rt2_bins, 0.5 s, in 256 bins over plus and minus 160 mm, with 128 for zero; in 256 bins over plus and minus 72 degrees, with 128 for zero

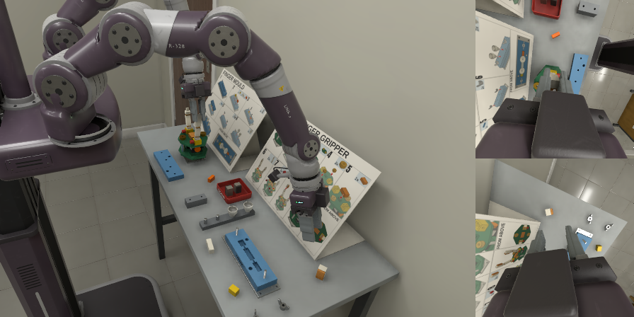R 512 -451 161, 16 -26 -95, -83 -56 1, 43. L 436 127 205, 0 -31 -95, -100 0 0, 19. Base. Camera 73 -864 715, 40 74 -54, 90 -44 6

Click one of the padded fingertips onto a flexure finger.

0 130 127 121 128 128 128 139 127 128 128 128 128 128 151 128 128 128
